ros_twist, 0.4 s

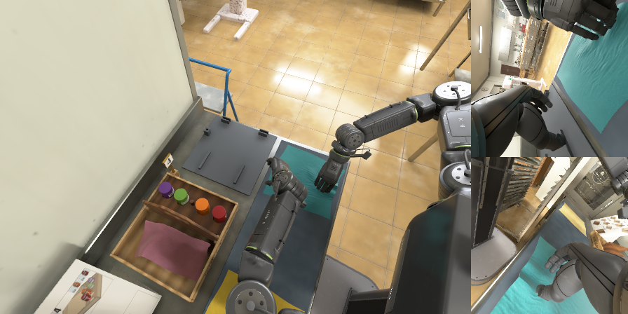R 319 -243 39, 1 -2 -100, -1 100 -2, 30, tips 13 18 104, 18 60 105, 4 61 105, -11 61 102, -23 63 92. L 504 -143 111, 50 2 -87, -9 100 -3, 50, tips 13 -8 104, 18 -70 105, 3 -71 105, -11 -71 102, -23 -73 92. Base. Camera 391 239 857, 29 -44 -85, -86 -51 -3

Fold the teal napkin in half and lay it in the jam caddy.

right_twist: {linear: {x: 0.001, y: -0.004, z: -0.002}, angular: {x: 0.04, y: 0.00, z: 0.06}}
right_gripper: {position: 0.013}
right_thumb: {thumb_x: 0.001, thumb_y: 0.018, thumb_z: -0.003}
right_index: {index_x: 0.000, index_y: -0.009, index_z: -0.001}
right_middle: {middle_x: 0.000, middle_y: -0.010, middle_z: -0.001}
right_ring: {ring_x: 0.000, ring_y: -0.006, ring_z: 0.000}
right_little: {little_x: 0.000, little_y: -0.006, little_z: 0.000}
left_twist: {linear: {x: 0.000, y: 0.000, z: 0.000}, angular: {x: 0.00, y: 0.00, z: 0.00}}
left_gripper: {position: 0.050}
left_thumb: {thumb_x: 0.000, thumb_y: 0.000, thumb_z: 0.000}
left_index: {index_x: 0.000, index_y: 0.000, index_z: 0.000}
left_middle: {middle_x: 0.000, middle_y: 0.000, middle_z: 0.000}
left_ring: {ring_x: 0.000, ring_y: 0.000, ring_z: 0.000}
left_little: {little_x: 0.000, little_y: 0.000, little_z: 0.000}
cmd_vel: {linear: {x: 0.000, y: 0.000}, angular: {z: 0.000}}
